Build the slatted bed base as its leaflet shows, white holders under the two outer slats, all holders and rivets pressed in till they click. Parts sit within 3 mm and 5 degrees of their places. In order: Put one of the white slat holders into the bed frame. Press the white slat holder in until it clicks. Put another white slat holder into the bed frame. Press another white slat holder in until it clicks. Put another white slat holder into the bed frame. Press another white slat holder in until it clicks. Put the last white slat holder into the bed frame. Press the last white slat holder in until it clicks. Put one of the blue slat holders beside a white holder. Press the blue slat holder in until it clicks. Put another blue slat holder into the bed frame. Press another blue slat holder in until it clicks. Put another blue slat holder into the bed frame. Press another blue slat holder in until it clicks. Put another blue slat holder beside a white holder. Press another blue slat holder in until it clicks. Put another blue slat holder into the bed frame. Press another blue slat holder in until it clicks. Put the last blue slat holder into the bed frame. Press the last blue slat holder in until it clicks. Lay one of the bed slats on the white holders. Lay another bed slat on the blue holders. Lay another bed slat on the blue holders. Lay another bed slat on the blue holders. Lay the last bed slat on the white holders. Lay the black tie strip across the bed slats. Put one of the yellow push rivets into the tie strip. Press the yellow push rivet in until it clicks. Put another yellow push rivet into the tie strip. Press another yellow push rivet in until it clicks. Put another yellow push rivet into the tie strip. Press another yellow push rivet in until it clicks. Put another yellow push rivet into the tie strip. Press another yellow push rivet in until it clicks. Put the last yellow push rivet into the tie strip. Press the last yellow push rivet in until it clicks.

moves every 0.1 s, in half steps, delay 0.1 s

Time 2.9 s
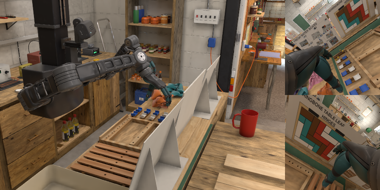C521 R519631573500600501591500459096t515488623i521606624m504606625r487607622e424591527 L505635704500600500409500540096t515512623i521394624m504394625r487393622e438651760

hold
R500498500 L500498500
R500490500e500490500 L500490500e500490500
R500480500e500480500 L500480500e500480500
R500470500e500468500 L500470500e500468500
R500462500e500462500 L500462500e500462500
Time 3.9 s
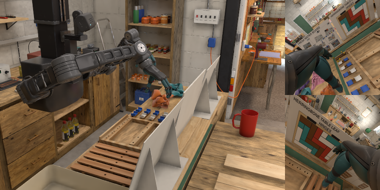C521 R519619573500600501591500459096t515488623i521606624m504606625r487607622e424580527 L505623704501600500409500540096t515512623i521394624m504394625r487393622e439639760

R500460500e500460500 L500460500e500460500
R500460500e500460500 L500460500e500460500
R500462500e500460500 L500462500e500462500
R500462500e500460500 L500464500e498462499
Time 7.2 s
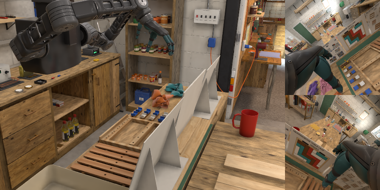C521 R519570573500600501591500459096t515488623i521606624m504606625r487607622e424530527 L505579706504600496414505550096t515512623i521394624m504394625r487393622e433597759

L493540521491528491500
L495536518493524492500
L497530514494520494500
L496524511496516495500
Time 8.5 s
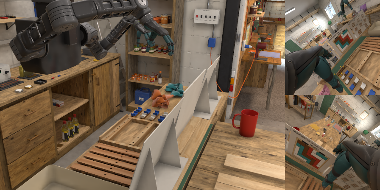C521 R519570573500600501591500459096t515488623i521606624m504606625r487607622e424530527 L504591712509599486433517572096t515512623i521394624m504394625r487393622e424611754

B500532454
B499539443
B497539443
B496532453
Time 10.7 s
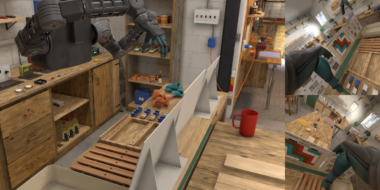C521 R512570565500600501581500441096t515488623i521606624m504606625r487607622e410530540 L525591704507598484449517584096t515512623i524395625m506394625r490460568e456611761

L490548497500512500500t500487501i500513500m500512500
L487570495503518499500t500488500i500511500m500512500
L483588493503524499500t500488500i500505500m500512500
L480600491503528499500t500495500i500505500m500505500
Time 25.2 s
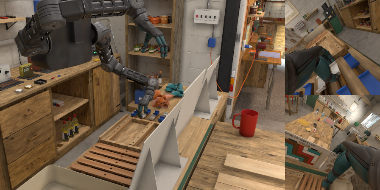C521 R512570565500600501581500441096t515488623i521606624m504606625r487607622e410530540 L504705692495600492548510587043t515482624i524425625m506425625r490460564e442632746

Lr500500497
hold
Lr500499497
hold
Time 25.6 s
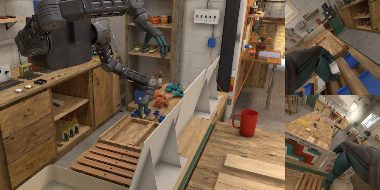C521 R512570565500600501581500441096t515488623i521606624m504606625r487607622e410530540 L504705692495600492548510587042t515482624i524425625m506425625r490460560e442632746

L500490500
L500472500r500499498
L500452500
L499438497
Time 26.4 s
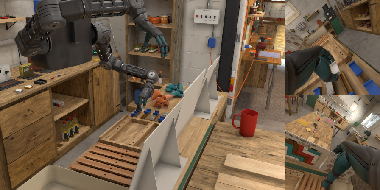C521 R512570565500600501581500441096t515488623i521606624m504606625r487607622e410530540 L502691691496600492548509587042t515482624i524425625m506425625r490457556e439628750

L438494459499494502500
L430498452497492501500
L431502455498492499500
L442508461498494499500
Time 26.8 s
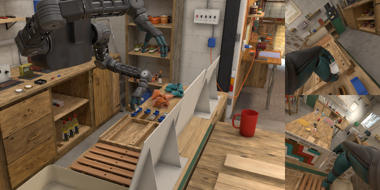C521 R512570565500600501581500441096t515488623i521606624m504606625r487607622e410530540 L490688683496600491544510590042t515482624i524425625m506425625r490457556e430628750

L458518472
L474532481499498502500
L485538490
L494532494
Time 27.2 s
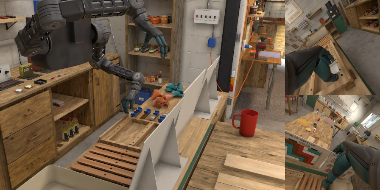C521 R512570565500600501581500441096t515488623i521606624m504606625r487607622e410530540 L480692677496599491541510591042t515482624i524425625m506425625r490457556e422628749

L500520500
hold
hold
hold
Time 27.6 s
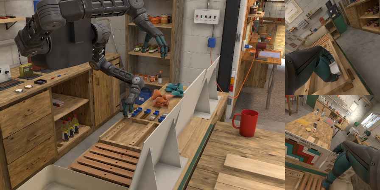C521 R512570565500600501581500441096t515488623i521606624m504606625r487607622e410530540 L480697676496599490541511591042t515482624i524425625m506425625r490457556e422629747

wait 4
L499502502499502497500
L498506504
L498506504499502497500e494502494
L500506500
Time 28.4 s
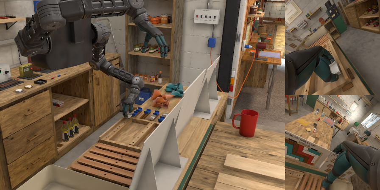C521 R512570565500600501581500441096t515488623i521606624m504606625r487607622e410530540 L479697676497599490541510590042t515482624i524425625m506425625r490457556e422629748

L499508497
L498510499
L500508500
L500508500
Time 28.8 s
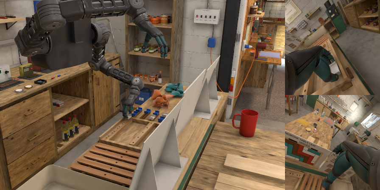C521 R512570565500600501581500441096t515488623i521606624m504606625r487607622e410529540 L479699676498599490542510590042t515482624i524425625m506425625r490457556e421630747

hold
hold
hold
L500504500t500489498i500505499m500505499
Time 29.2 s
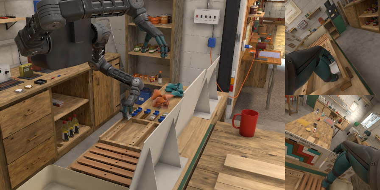C521 R512570565500600501581500441096t515488623i521606624m504606625r487607622e410529540 L479700676498599490542510590042t515482624i524425625m506425625r490457556e421630746

L500506500t499500500i500501500m500501500
L500506500t500502500i500498500m500498500
Lt500503500i500497500m500497500
L499492502t501502500i500497500
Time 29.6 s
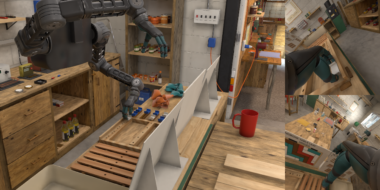C521 R512570565500600501581500441096t515488623i521606624m504606625r487607622e410529540 L479701676498599490542510590046t514484624i524424625m506423625r490457556e422630746

L500480500
L498472495r500501504
L495472488m500499500r500502506
L488482473r500503507
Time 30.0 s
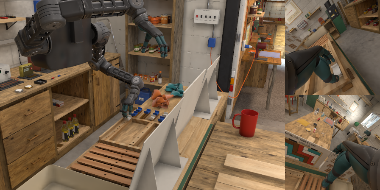C521 R512570565500600501581500441096t515488623i521606624m504606625r487607622e410529540 L479697676498599490542510590049t515486624i524422625m506422625r490458558e421629747

L483498461r500501505
L488512468t500499500r500500504
L495522488
L500526500
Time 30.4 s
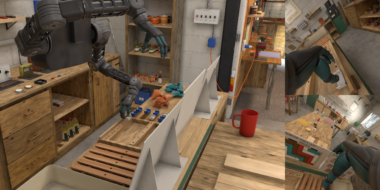C521 R512570565500600501581500441096t515488623i521606624m504606625r487607622e410529540 L476697670498599490542510590050t515486624i524422625m506421625r490459565e421630746

L500526500
L501522498
L499522502
L497524501
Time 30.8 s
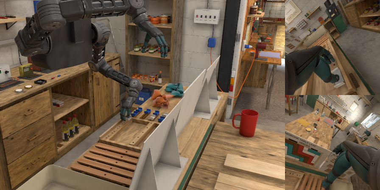C521 R513570565500600501581500441096t515488623i521606624m504606625r487607622e410529540 L477701670498600490542510590048t516484624i524422625m506421625r490459566e421631745

L496524500t498502501
hold
Lt496503501
Lt496504501
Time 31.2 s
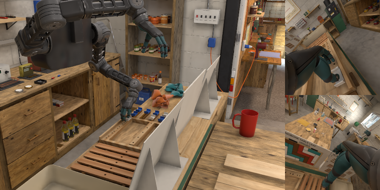C521 R513570565500600501581500441096t515488623i521606624m504606625r487607622e410529540 L477701670499600492542508591047t517483624i524422625m506421625r490459566e422631744

Lt495504501
hold
L495512502t494505502
L495502502e495502497
L497488501e494500499
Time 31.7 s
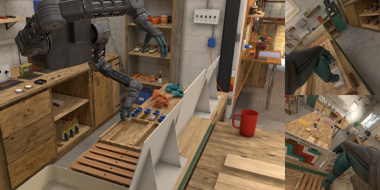C521 R512570565500600501581500441096t515488623i521606624m504606625r487607622e410530540 L477701670498600492542508590048t516484625i524422625m506421625r490459566e422631745

L500474500t496505500e496496503
L505462503t500501499e501492507
L511462506t503501499i500496500m500497500
L522470510
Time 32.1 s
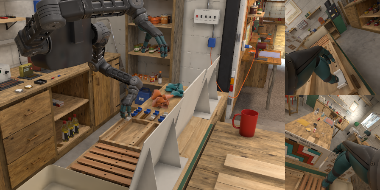C521 R512570565500600501581500441096t515488623i521606624m504606625r487607622e410530540 L477695670498599490542510590052t512488625i524421625m506421625r490459566e421631745

L537480516
L558490523501500503500t501500500
L578498532
L595500539
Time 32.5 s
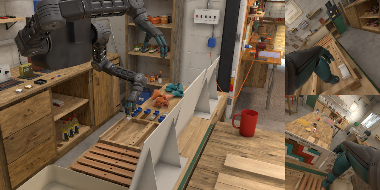C521 R512570565500600501581500441096t515488623i521606624m504606625r487607622e410530540 L486692674497599490542510590056t515489624i524418625m506418625r490459566e426631747

L600500542
L600500542502500501500
L594502540
L581504535
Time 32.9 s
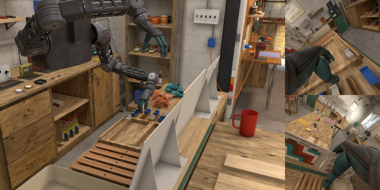C521 R512570565500600501581500441096t515488623i521606624m504606625r487607622e410530540 L507691682496599491542510590056t515489625i524418625m506418625r490459566e442632746

L562508528
L545518518
L530530512
L515532506
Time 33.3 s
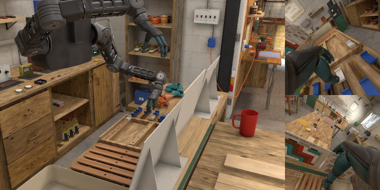C521 R512570565500600501581500441096t515488623i521606624m504606625r487607622e410530540 L519694687496599491542510590056t515489625i524418625m506418625r490459566e453632744

L504526502503500499500
L500516500
hold
hold
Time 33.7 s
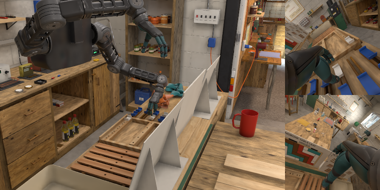C521 R512570565500600501581500441096t515488623i521606624m504606625r487607622e410530540 L520699688496600492542509590056t515489625i524418625m506418625r490459566e455633742

hold
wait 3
L498514499500498500500
L496526500
L496530500499498502500
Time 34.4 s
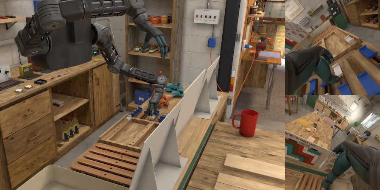C521 R512570565500600501581500441096t515488623i521606624m504606625r487607622e410530540 L520700688496600492541509591056t515489625i524418625m506418625r490459566e455633742

L500522500
L500514500
hold
hold
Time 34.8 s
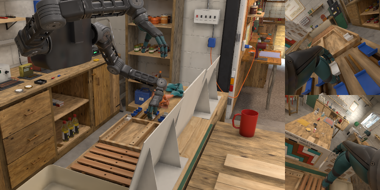C521 R512570565500600501581500441096t515488623i521606624m504606625r487607622e410530540 L520704688495600491541510591056t515489625i524418625m506418625r490459566e455634740

Lt500495500i500505500m500505500
hold
Lt500495500i500505500
Lt500496500i500505500m500505500
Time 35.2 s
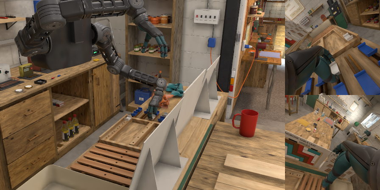C521 R512570565500600501581500441096t515488623i521606624m504606625r487607622e410530540 L520704688495600491540510591048t515485625i524422625m506422625r490459566e455634740

Lt500496500i500505500
Lt500501500i500501500m501500500
Lt501492499i500502500m500502500r500500499
Lt501484497i499506499m500505498r500500497
Lt502478495i499509498m500509497
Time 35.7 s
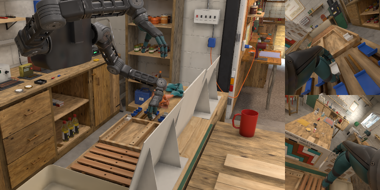C521 R512570565500600501581500441096t515488623i521606624m504606625r487607622e410530540 L520704688495600492540510591045t515484625i524424626m506424625r490459566e455634740

Lt501481496i499510498r500500497
Lt501480496i499512498m500511498r500500497
hold
Lr500500497
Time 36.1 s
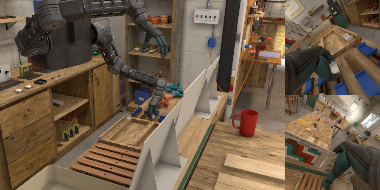C521 R512570565500600501581500441096t515488623i521606624m504606625r487607622e410530540 L520704688495600492540510591042t515482624i524425625m507425625r490459562e455634740

L500496500
L502480501i499511498m499510497r500499497
L502462501e491496509
L498446499
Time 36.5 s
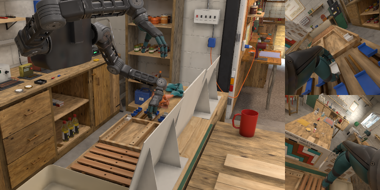C521 R512570565500600501581500441096t515488623i521606624m504606625r487607622e410530540 L520703688495600491540510591042t515482624i524425625m507425625r490459558e454634740

L494438494t502479496r500499498
L489444487
L480460478
L466478463
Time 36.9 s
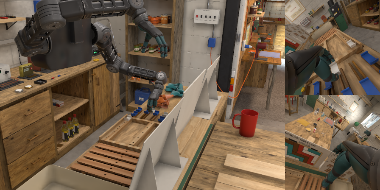C521 R512570565500600501581500441096t515488623i521606624m504606625r487607622e410530540 L519691687496600492541509591042t515482624i524425625m506425625r490458556e452632743

L454490452
L440498435
L430500425
L424500419
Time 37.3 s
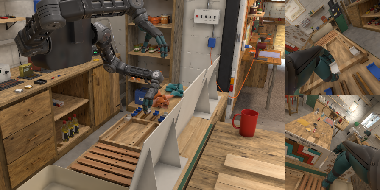C521 R512570565500600501581500441096t515488623i521606624m504606625r487607622e410530540 L509688677496600492541509591042t515482624i524425625m506425625r490457556e447633743

L424500419
L424500419e464518478
L425500417e464518474
L425500417498502499500e467518473
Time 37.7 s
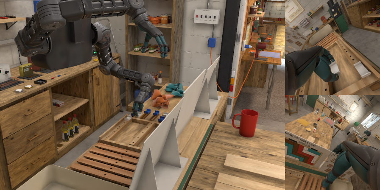C521 R512570565500600501581500441096t515488623i521606624m504606625r487607622e410530540 L494688660496600492541509591042t515482624i524425625m506425625r490457556e440636740

L424498419e472518473
L424498419e471518470
L424498419e473518467
L425500417497500501500e473518462
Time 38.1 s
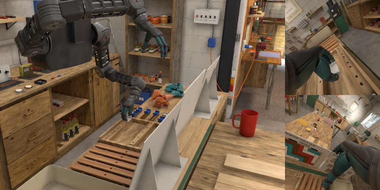C521 R512570565500600501581500441096t515488623i521606624m504606625r487607622e410530540 L478688644496600492541509591042t515482624i524425625m506425625r490457556e433640734

L425500420e473520458
L430498425e471518457
L436500430e475514459
L447506443e479510463
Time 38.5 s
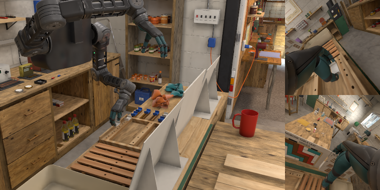C521 R512570565500600501581500441096t515488623i521606624m504606625r487607622e410530540 L462688627496600491541510591042t515482624i524425625m506425625r490457556e428644726

L460514457500502500500
L473524471e506504489
L483534481e520500504
L492536493e518500508
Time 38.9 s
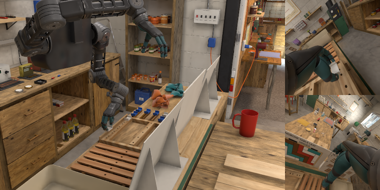C521 R512570565500600501581500441096t515488623i521606624m504606625r487607622e410530540 L453691617496600491542510590042t515482624i524425625m506425625r490457556e425646720

L496528498
L499514502
L500504500
hold
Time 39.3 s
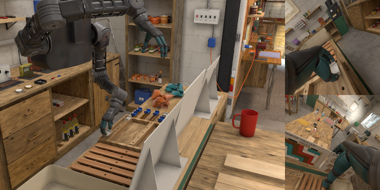C521 R512570565500600501581500441096t515488623i521606624m504606625r487607622e410530540 L452697616496600491542510590042t515482624i524425625m506425625r490457556e428646721

hold
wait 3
L500502500500498500500
L501506498498496499500
L501508498
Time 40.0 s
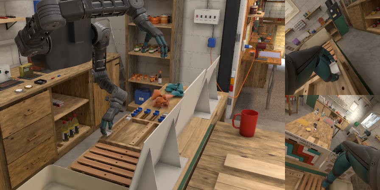C521 R512570565500600501581500441096t515488623i521606624m504606625r487607622e410530540 L452697616496599491542510590042t515482624i524425625m506425625r490457556e428646721

L500508500
L500506500
L500508500
L500508500
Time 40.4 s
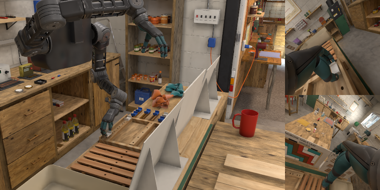C521 R512570565500600501581500441096t515488623i521606624m504606625r487607622e410530540 L452699616496599490540511591042t515482624i524425625m506425625r490457556e427646721

L500508500
L500506500
hold
hold
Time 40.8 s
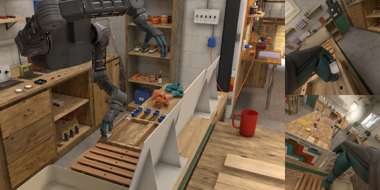C521 R512570565500600501581500441096t515488623i521606624m504606625r487607622e410530540 L452700616496599490540510591042t515482624i524425625m506425625r490457556e427646721

hold
L500502500t500489499i499505500m500505499
L500506500t499500500i500501500m500501500
L500506500t500502500i500498500m500498500
Lt500503500i500496500m500496500
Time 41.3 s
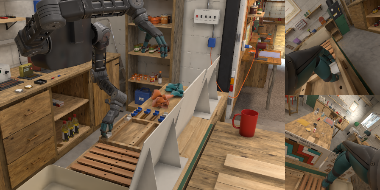C521 R512570565500600501581500441096t515488623i521606624m504606625r487607622e410530540 L452701616496599490540510591044t515484625i524425626m506425625r490457556e427646721

L500492500
L498480499i500498500
L498472495r500501505
L495472488r500503506
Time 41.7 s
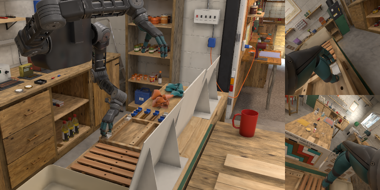C521 R512570565500600501581500441096t515488623i521606624m504606625r487607622e410530540 L452699616497599490540511591050t515486625i524421626m506421625r490458556e427646721

L489482471r500503507
L484498459t500499500r500501506e507510472
L487512470e516506484
L497522489e521502500
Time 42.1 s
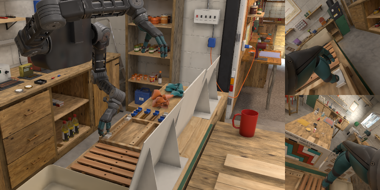C521 R512570565500600501581500441096t515488623i521606624m504606625r487607622e410530540 L450696610497599490540510591050t515486625i524421626m506421625r490460564e428647718

L501528503
L502526501r500500501
L500522500
L499524502
